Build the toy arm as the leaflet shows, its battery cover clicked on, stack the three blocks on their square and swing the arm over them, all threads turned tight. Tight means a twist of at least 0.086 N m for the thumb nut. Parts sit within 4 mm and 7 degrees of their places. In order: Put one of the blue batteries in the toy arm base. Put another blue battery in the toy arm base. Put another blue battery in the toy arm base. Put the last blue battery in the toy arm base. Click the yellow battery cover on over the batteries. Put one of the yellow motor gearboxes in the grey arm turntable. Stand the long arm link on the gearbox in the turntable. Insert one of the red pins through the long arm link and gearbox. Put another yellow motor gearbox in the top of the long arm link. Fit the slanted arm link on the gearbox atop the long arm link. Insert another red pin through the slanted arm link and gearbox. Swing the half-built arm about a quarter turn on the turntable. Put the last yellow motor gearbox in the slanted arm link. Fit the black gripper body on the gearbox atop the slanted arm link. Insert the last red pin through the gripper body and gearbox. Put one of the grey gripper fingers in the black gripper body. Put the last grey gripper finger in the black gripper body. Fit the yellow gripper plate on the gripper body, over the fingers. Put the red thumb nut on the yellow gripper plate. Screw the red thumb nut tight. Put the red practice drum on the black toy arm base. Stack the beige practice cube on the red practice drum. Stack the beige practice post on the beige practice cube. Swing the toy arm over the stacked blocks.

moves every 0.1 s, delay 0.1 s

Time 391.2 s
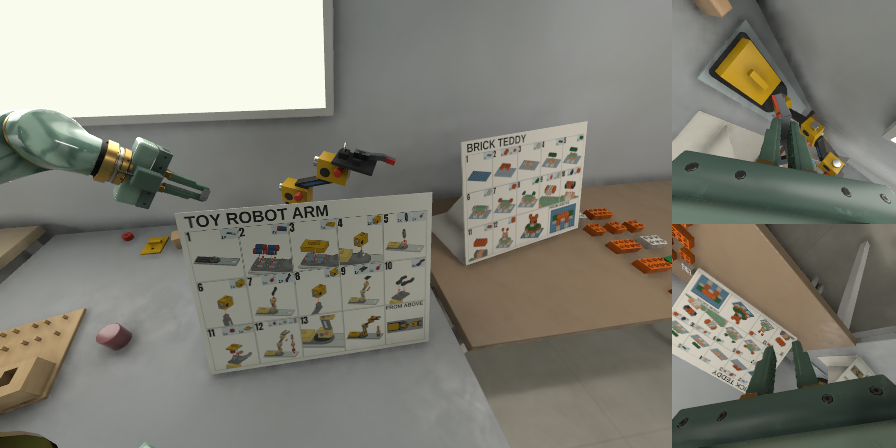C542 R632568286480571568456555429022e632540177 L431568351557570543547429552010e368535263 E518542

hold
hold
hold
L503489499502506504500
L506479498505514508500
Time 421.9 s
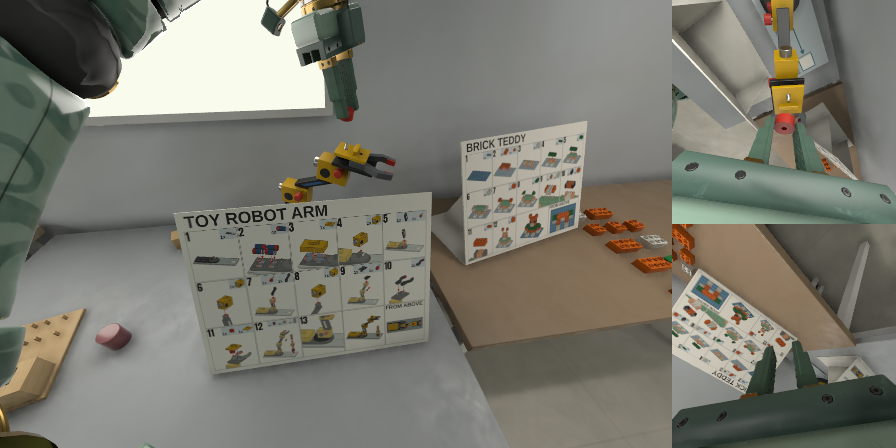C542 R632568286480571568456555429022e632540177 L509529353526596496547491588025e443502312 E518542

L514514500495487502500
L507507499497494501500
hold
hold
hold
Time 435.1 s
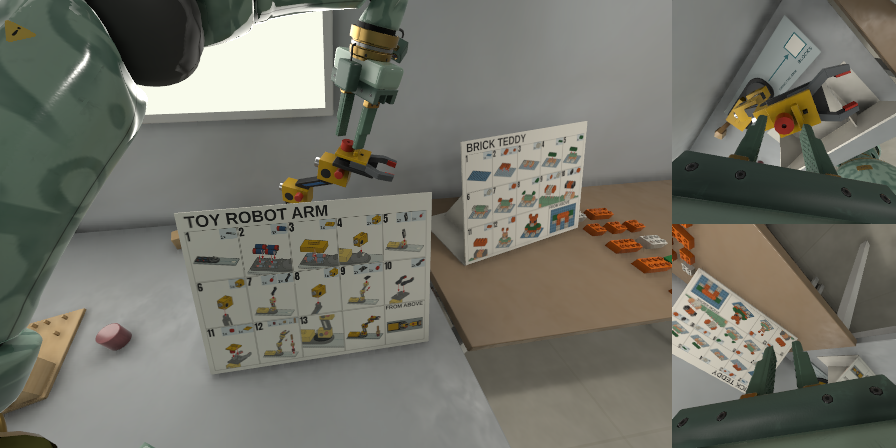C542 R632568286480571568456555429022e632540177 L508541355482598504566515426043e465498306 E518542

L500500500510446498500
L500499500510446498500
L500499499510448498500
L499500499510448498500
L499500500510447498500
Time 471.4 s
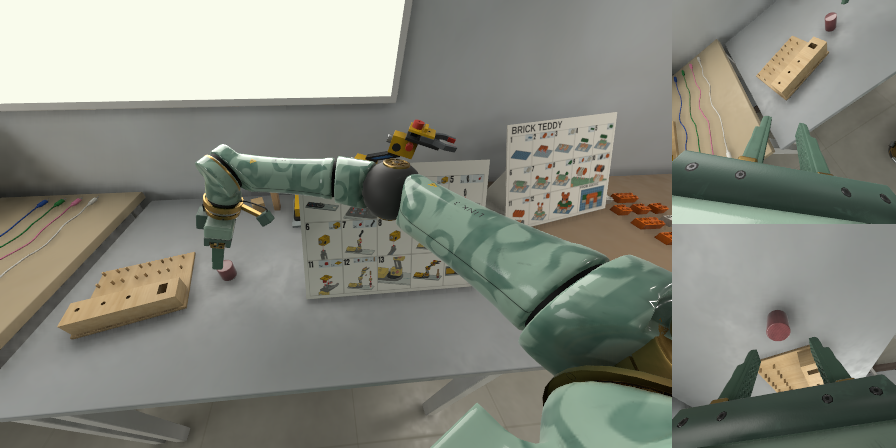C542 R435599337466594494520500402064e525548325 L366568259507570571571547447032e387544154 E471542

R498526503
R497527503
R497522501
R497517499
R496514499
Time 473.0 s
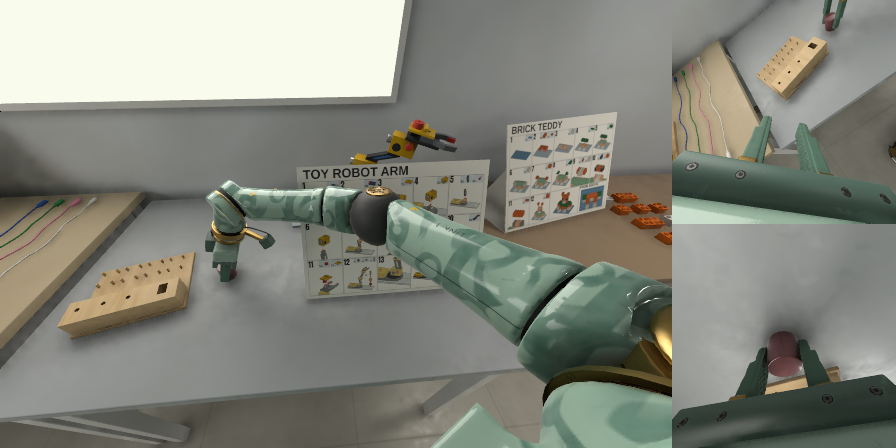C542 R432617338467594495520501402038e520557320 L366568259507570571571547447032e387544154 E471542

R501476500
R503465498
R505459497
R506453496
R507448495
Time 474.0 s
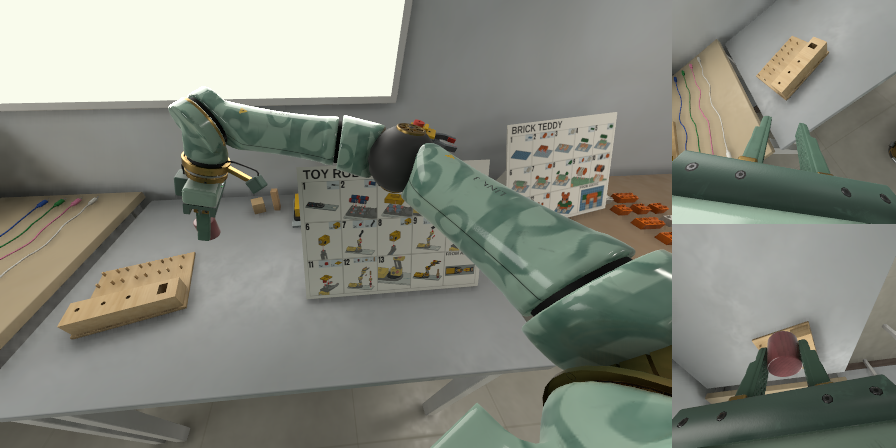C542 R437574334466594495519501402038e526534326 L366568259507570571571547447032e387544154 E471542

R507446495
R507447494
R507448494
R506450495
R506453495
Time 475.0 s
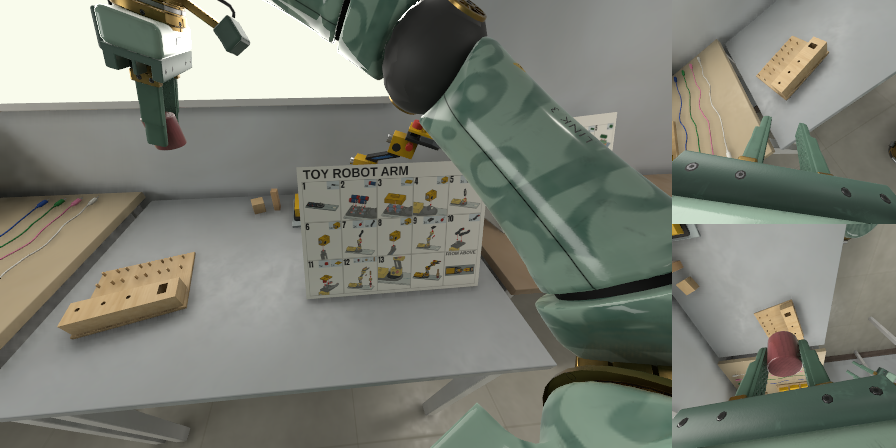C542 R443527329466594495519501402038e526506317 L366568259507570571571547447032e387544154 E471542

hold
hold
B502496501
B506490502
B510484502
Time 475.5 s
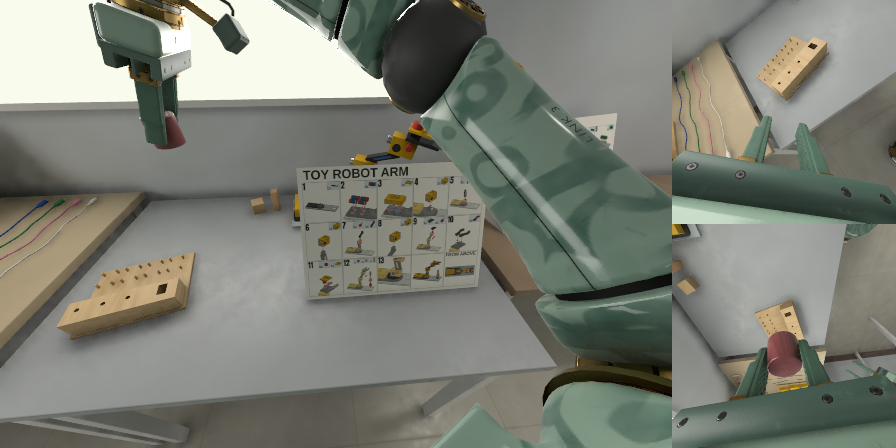C542 R443527329466594495519501402038e526506317 L366568259507570571571547447032e386544154 E471542

B514477502
B517472503
B519469504
B520467504
B520466504
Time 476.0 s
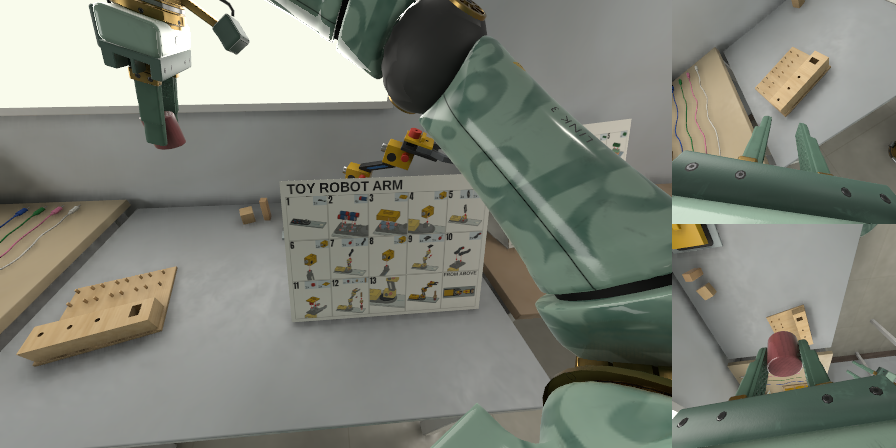C542 R443527329466594494519501402038e526506317 L366568259507570571571547447032e386544154 E471542

B520467504
B519470504
B516474503
B512479502
B508485502
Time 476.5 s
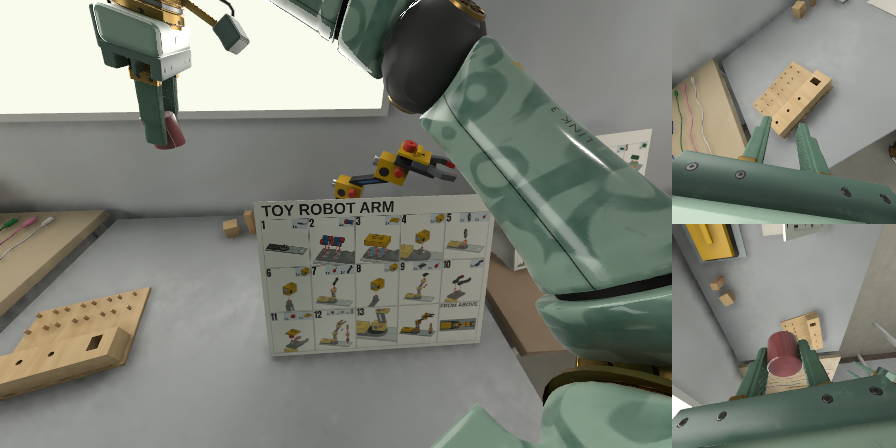C542 R443527329466594494519501402038e525506316 L366568259507570571571547447032e386544152 E471542

B505492501
hold
hold
hold
hold
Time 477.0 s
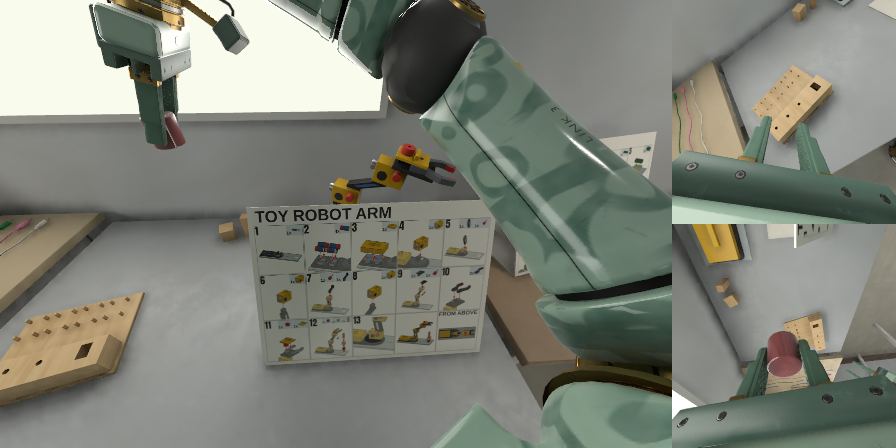C542 R443527329466594494519501402038e526506317 L366568259507570571571547447032e387544154 E471542

hold
hold
hold
hold
R514499506
R528499514
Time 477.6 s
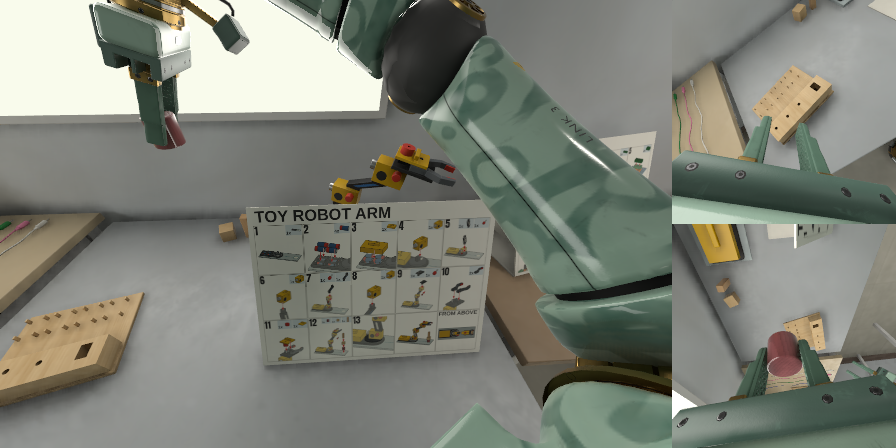C542 R443527329466594494520501402038e526506317 L366568259507570571571547447032e387544154 E471542

R540499520500501500500
R546499522
R548499523
R549499524500501500500
R549499524
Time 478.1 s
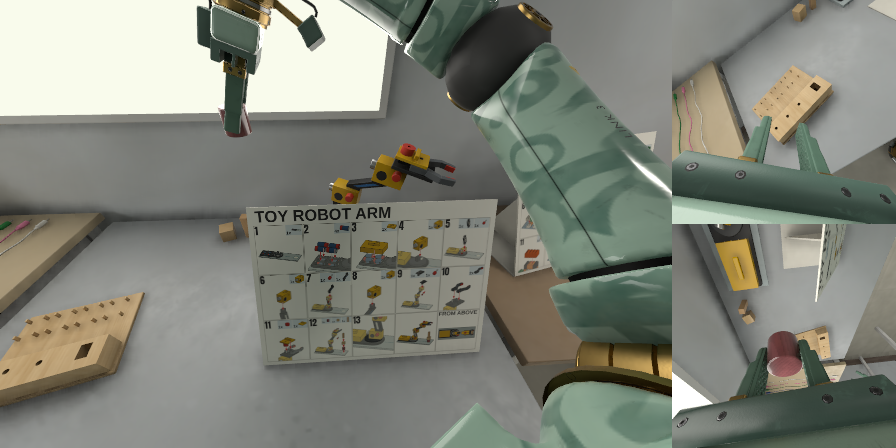C542 R466527341465594495518502402038e545507325 L366568259507570571571547447032e387544154 E471542

R549499523500501499500
R549499522
R550499522500501499500
R550500520
R550499519500501499500
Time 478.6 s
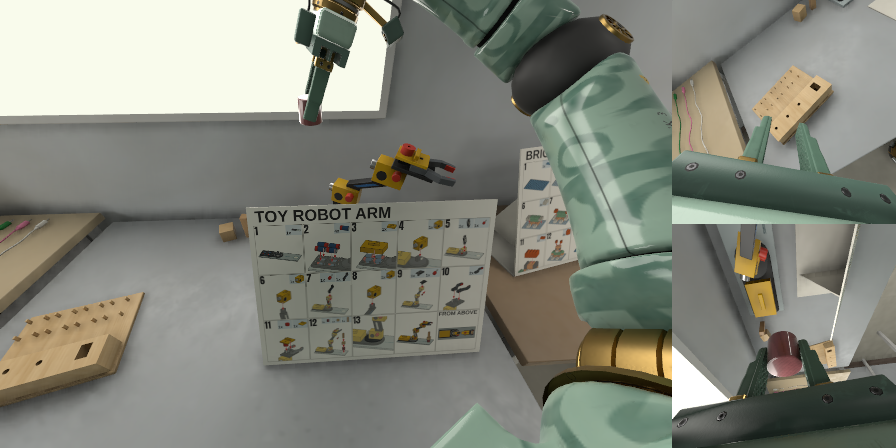C542 R493527354465594495517501401038e567509326 L366568259507570571571547447032e386544154 E471542

R551499518
R551499517
R551499518500501500500
R551499517
R551499517500501499500
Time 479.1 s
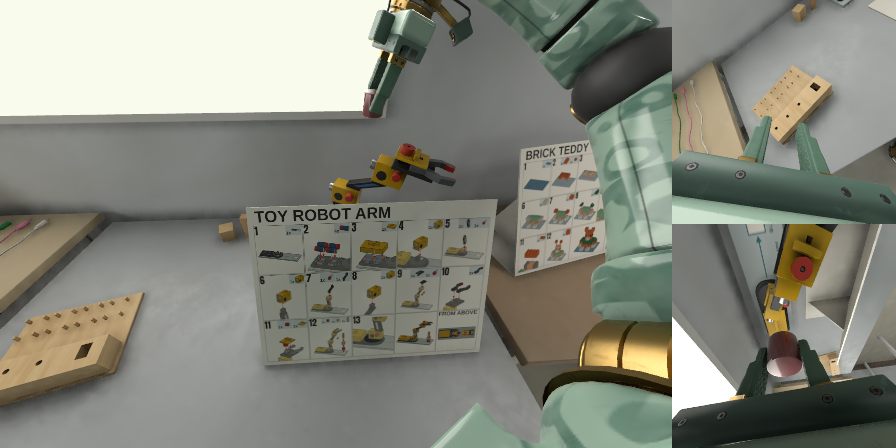C542 R521527364465594496515501401038e584511323 L366568259507570571571547447032e386544154 E471542

R552499517
R551499517500501499500
R550500517
R548507517500501499500
R544516515500502499500
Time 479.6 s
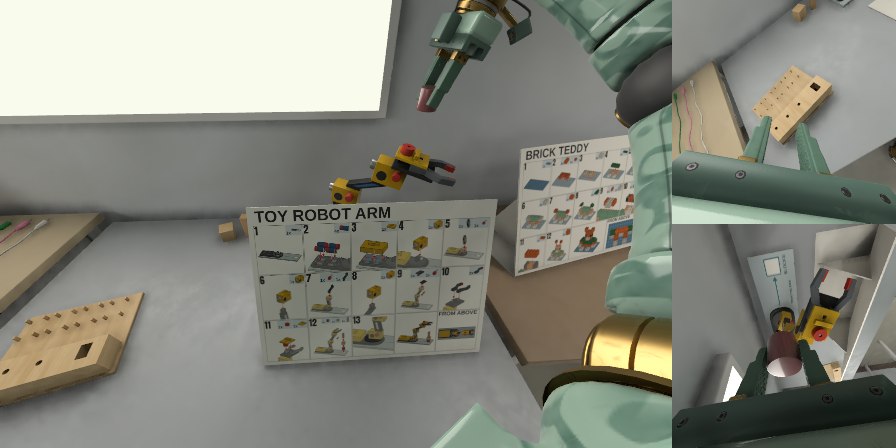C542 R550528373465594496514501401038e594511318 L366568259507570571571547447032e386544154 E471542

R532530510
R518543505501501500500
R505550500501501500500
R496551497500501500500
R492551496500501500500
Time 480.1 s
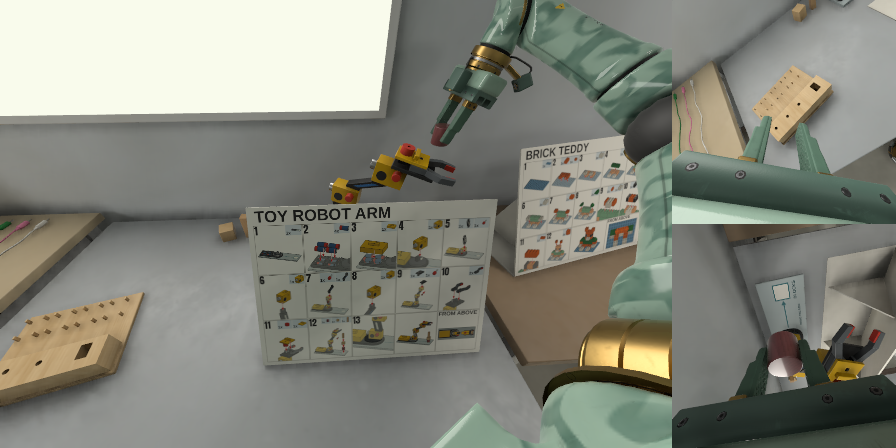C542 R561546377466594497512501401038e603521316 L366568259507570571571547447032e386544154 E471542

R492552496
R492551496500501500500
R492552495
R491551495500501501500
R491551496e503511498
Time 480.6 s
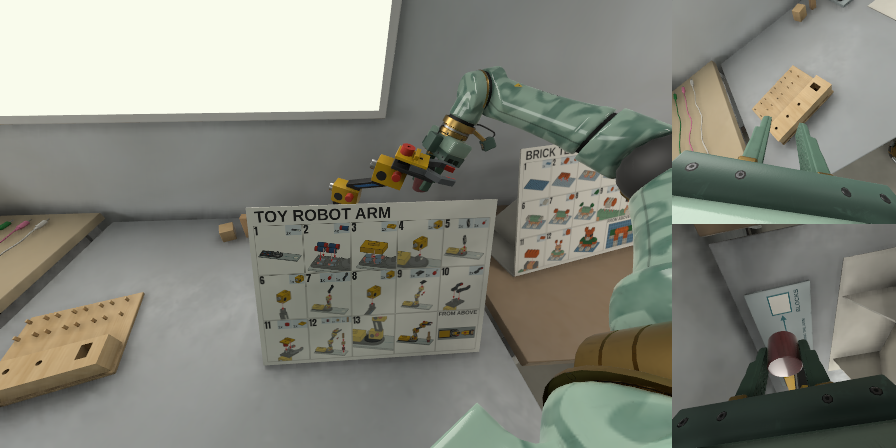C542 R556578375466594497510500401038e609533314 L366568259507570571571547447032e387544154 E471542

R492550496e501509499
R492547496501501500500
R494538497
R495526498
R497512499
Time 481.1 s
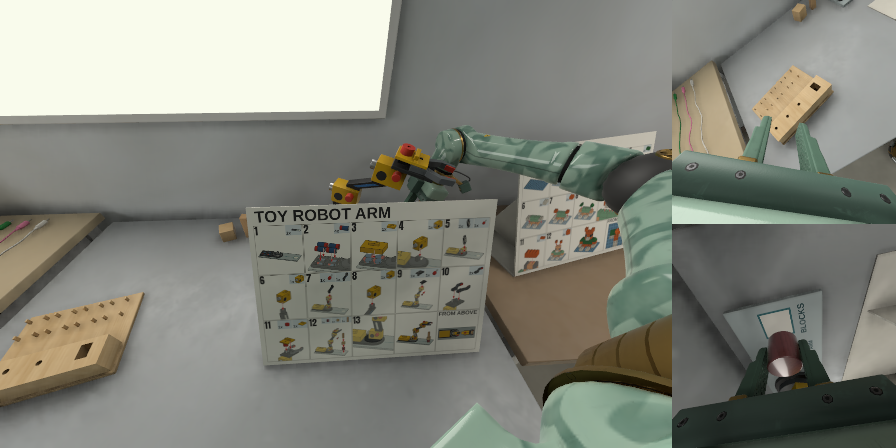C542 R552603373466594498508501400038e609539314 L366568259507570571571547447032e386544154 E471542

R499503499
hold
R501500500
R501501500
R499507502499500501500
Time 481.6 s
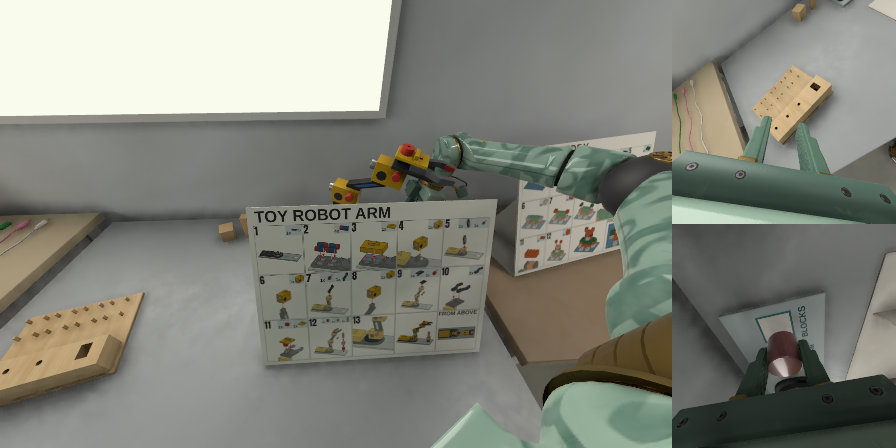C542 R551605373466594498508501400038e609540314 L366568259507570571571547447032e386544154 E471542

R498514504
R498517504500501501500
R499515502
R500511501
R500508500
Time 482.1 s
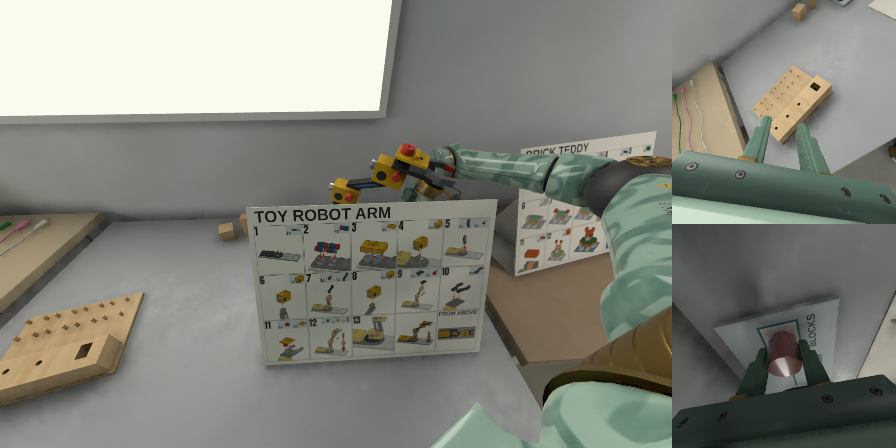C542 R550613375465594498508501400038e606543316 L366568259507570571571547447032e386544154 E471542

R500505500
hold
hold
hold
R500502500499500500518
hold
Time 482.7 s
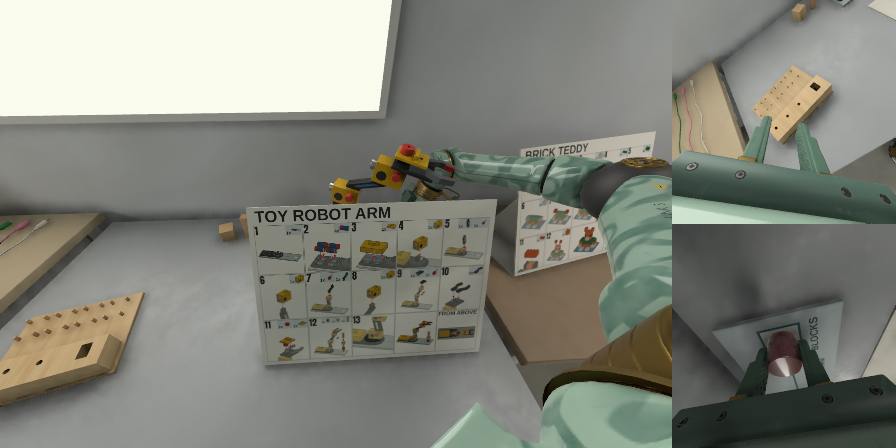C542 R550614375465594498508501400038e606543317 L366568259507570571571547447032e386544154 E471542

R500500499
hold
hold
hold
hold
R505487501501500500508
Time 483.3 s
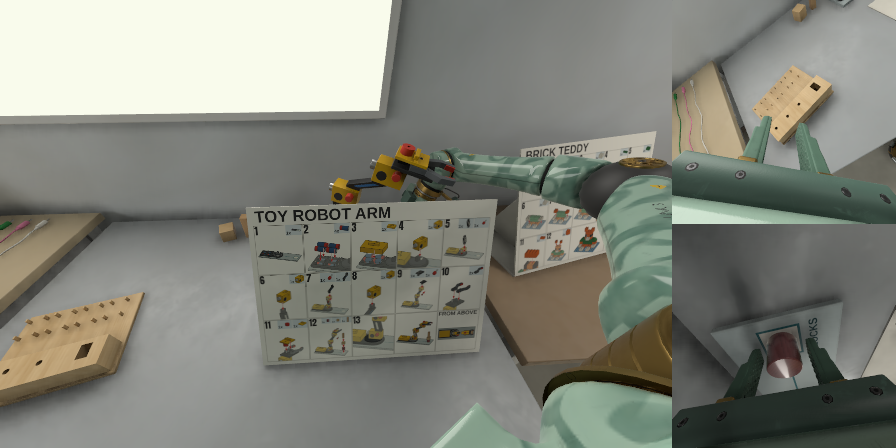C542 R550614375465594497508500400056e606543317 L366568259507570571571547447032e386544154 E471542

R510474502
R511468502
R508465502
R503461504
R500458506
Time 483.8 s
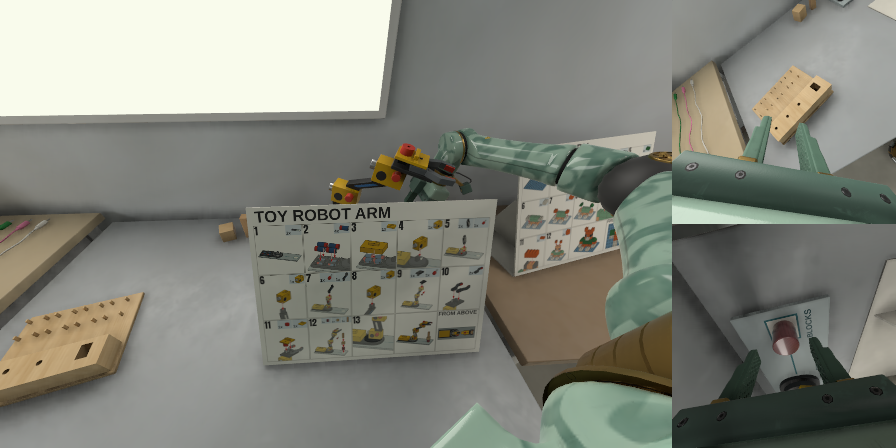C542 R554603376465594498508501400064e609540314 L366568259507570571571547447032e386544154 E471542

R498457507
R497457508e491484507
R497458507
R498457506
R499456504
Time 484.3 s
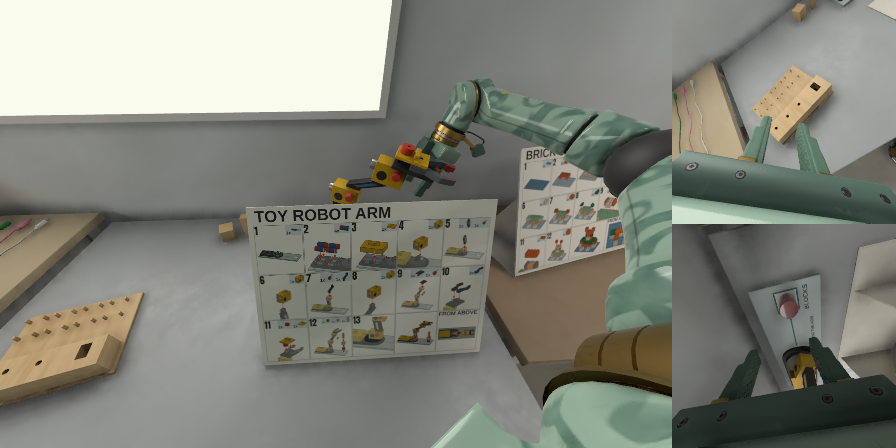C542 R554580379464593498508501400064e606533316 L366568259507570571571547447032e386544154 E471542

R501457502
R503457499
R505457497
R506457495
R505458494
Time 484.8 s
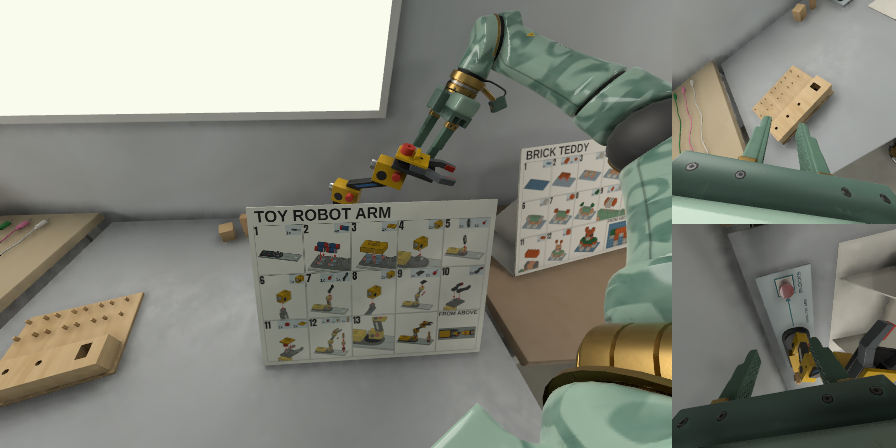C542 R555553380464593498508501400064e602524318 L366568259507570571571547447032e387544154 E471542

R500457494
R494457494
R481460494499499500500
R467464493499498500500
R456475491500498500500
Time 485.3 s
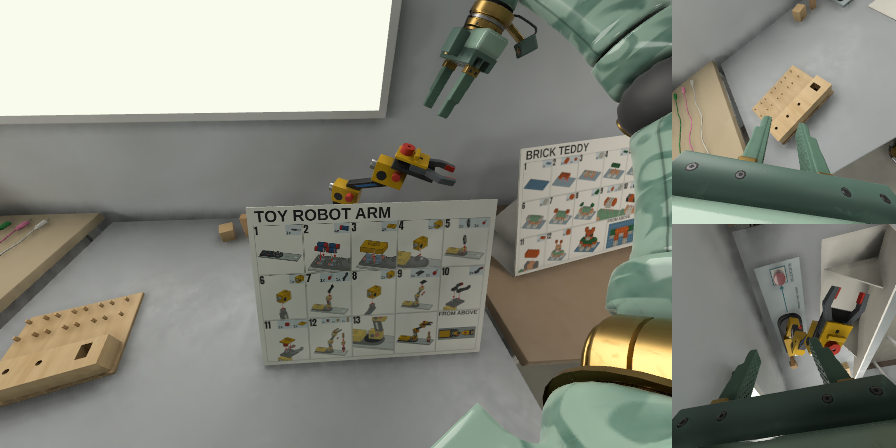C542 R554532377464593498508501400064e595512318 L366568259507570571571547447032e386544154 E471542

R451486490500498501500
R449493491500498501500
R448497491500498501500e476495506
R447500490500497501500
R448501489
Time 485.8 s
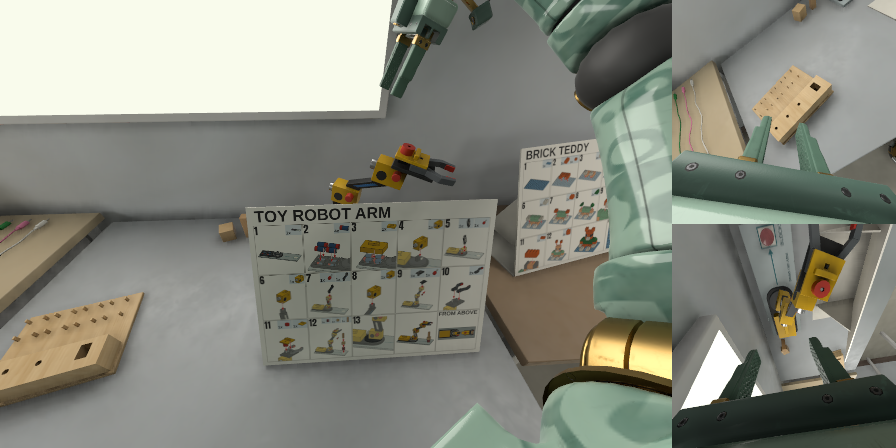C542 R525522372464593496512500401064e580506322 L366568259507570571571547447032e386544154 E471542

R449506490501498501500
R451512491501497501500
R456523492
R463534493500498501500
R473541494500498502500
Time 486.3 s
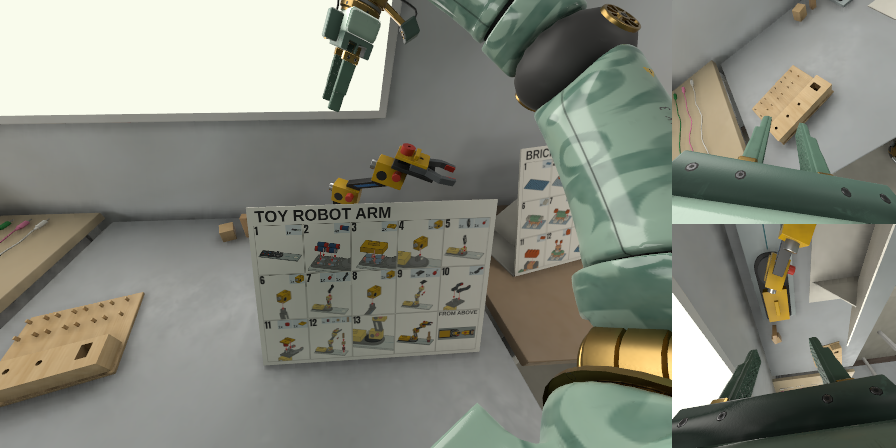C542 R500526367464593495517501401064e566508326 L366568259507570571571547447032e387544154 E471542

R480543495500498502500
R487534497
R491524498501499501500
R496512498
R500504499
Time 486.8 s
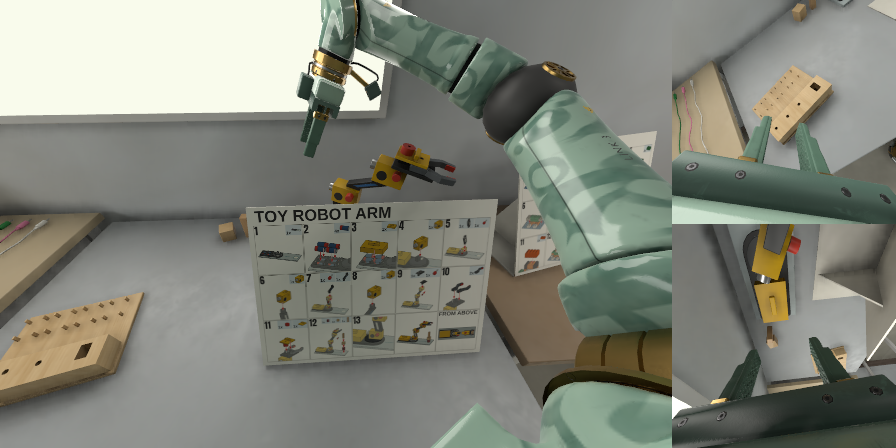C542 R487546365463593493520501402064e564520330 L366568259507570571571547447032e387544154 E471542

R501500500
hold
hold
B503505507
B508513517
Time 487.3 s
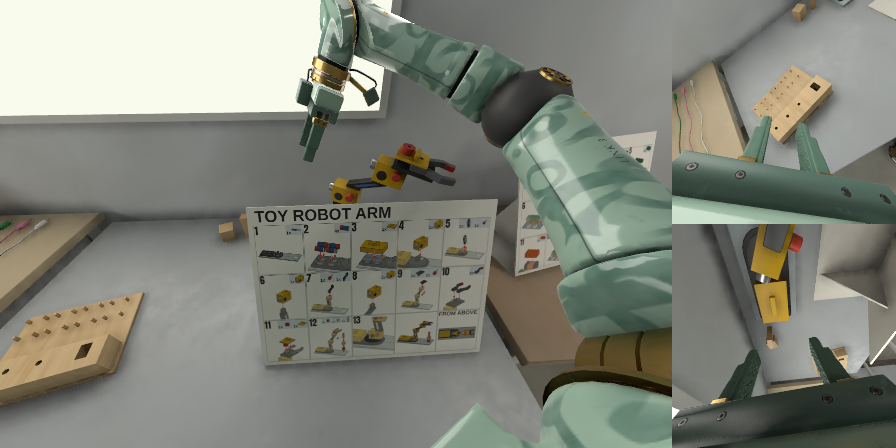C542 R486548365462592494520502402064e565521330 L365568259507570571571547447032e386544154 E471542

B512520527
B515526535
R499499499 B516528537
B516528537
B513523531
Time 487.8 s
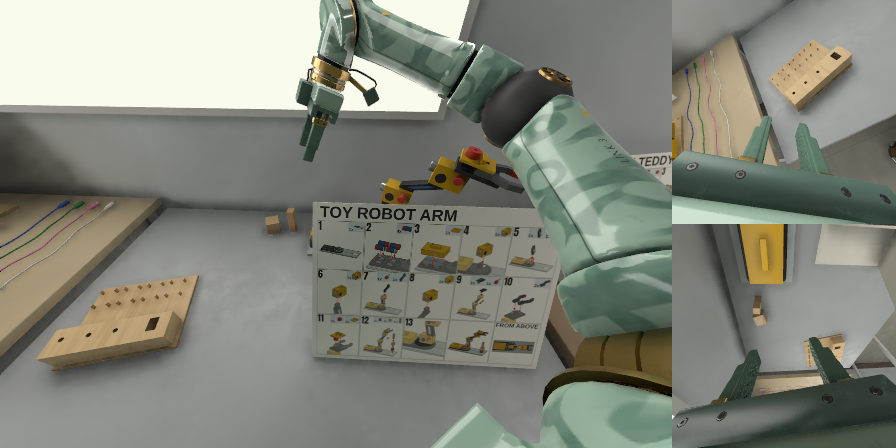C542 R486548365463593494520501402064e568521330 L366568259507570571571547447032e388544155 E471542

B509516522
B504508510
hold
hold
hold
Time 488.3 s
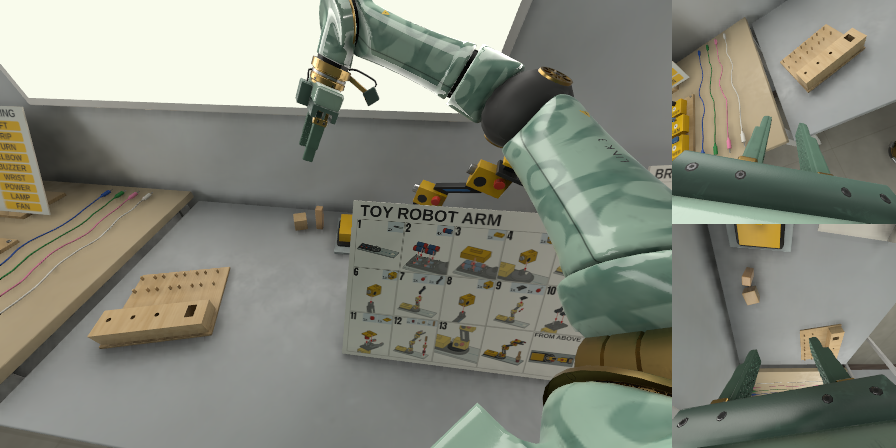C542 R486548365463593494520502402064e564520330 L366568259507570571571547447032e386544154 E471542

hold
hold
hold
hold
R500500499e502489497
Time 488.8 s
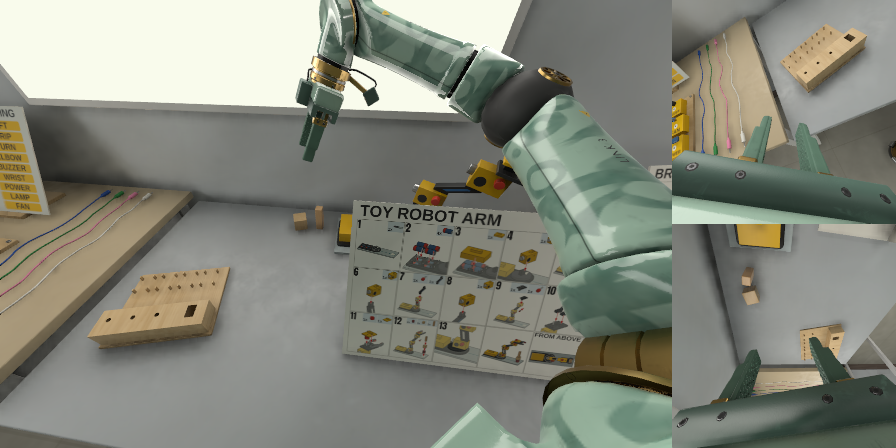C542 R486548365463593494520502402064e564521330 L366568259507570571571547447032e386544154 E471542

Re503479494
Re502479494
R500499499e500481494 Le499499500
R500500499e499481493
R500500498499499500500e498481492
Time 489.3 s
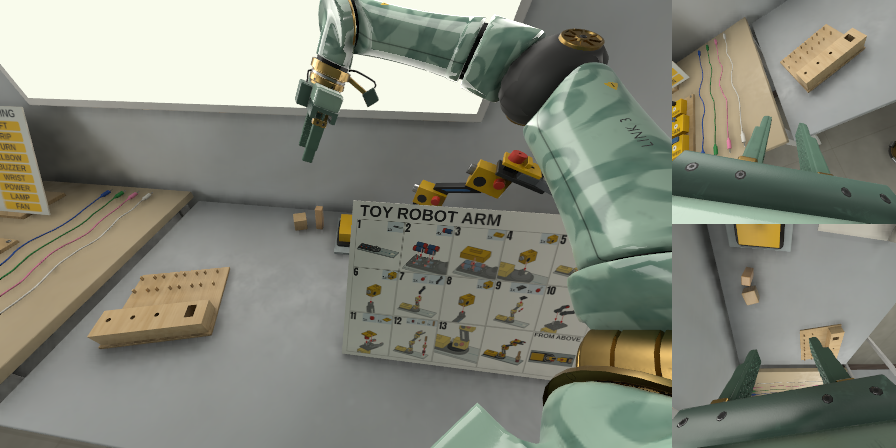C542 R486548365462592494520502402064e565512327 L366568259507570571571547447032e387544154 E471542

Re495482493
Re495482492
hold
hold
hold
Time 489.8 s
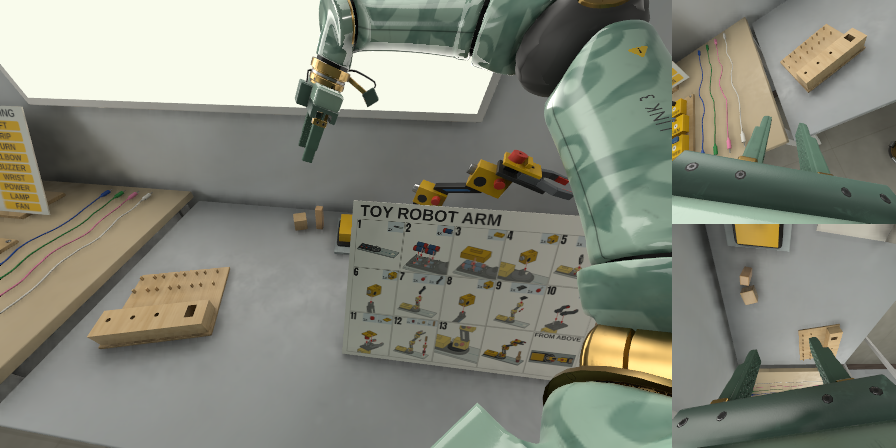C542 R486548365462592494520501402064e564503324 L366568259507570571571547447032e387544154 E471542

hold
R500515498
R501532497
R501545497
R501551497
R501553496
